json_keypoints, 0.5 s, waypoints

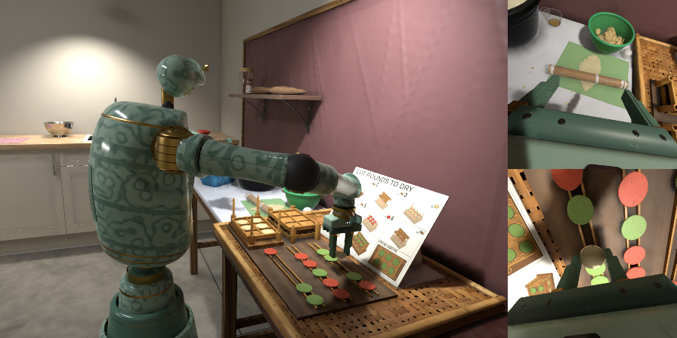R 562 -293 93, -1 -1 -100, -100 0 1, 42. L 461 402 203, 77 4 -64, 5 -100 -1, 110. Base. Camera -45 -1102 563, 35 91 -21, 93 -35 3
{"right": {"points": [563.3, -291.7, 212.8, 593.0, -292.7, 92.5, 531.3, -292.7, 93.1]}, "left": {"points": [368.9, 397.6, 280.4, 463.9, 337.5, 202.9, 457.9, 467.4, 203.9]}, "base": [0.0, 0.0, 0.000]}

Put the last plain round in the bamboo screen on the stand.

{"right": {"points": [456.6, -149.5, 299.8, 485.8, -150.5, 179.4, 424.5, -150.6, 180.2]}, "left": {"points": [368.8, 397.9, 280.3, 463.7, 337.8, 202.9, 457.7, 467.6, 203.8]}, "base": [0.1, -0.2, 0.000]}
